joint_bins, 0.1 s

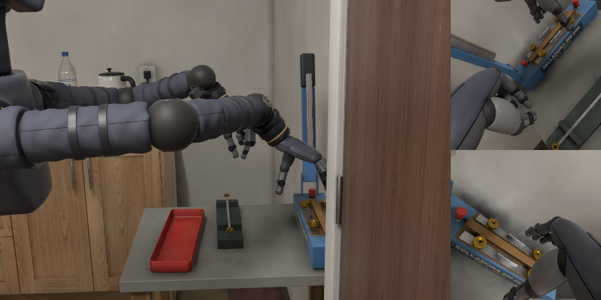R joints 93 7 -97 62 -121 69 -110, 708 -6 132, 4 -1 -100, 99 -12 4, 96, tips 15 -10 123, 21 103 125, 4 104 125, -12 105 122, -28 103 103. L joints 75 50 -64 102 69 -72 23, 589 196 172, 0 0 -100, -90 44 0, 0, tips 15 -37 124, 16 -57 126, 6 -44 74, -10 -40 66, -22 -39 60. Torso joints 679. Base. Camera 374 -1163 525, 13 96 -24, 99 -14 -2

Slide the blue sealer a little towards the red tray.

124 124 127 116 128 122 122 255 128 128 128 128 128 128 128 128 128 128 128 128 128 128 128 128 128 128 128 128 128 128 0 128 128 128 128 128 128 128 128 128 128 128 128 128 128 128 128 128 128 128
